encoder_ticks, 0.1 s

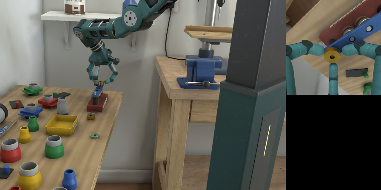R joints -10 41 41 -33 -104 -56, 550 28 72, 2 0 -100, 43 90 1, 37, tips 0 -27 136, 23 13 136, -23 13 136. Torso joints 775. Base. Camera -500 880 501, 65 -69 -33, -72 -70 6
1930,2515,2513,1678,859,1413,37,0,-27,136,23,13,136,-23,13,136,775,0,0,2048

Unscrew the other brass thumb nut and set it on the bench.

1961,2579,2378,1823,827,1709,37,0,-27,136,23,13,135,-23,13,136,775,0,0,2048
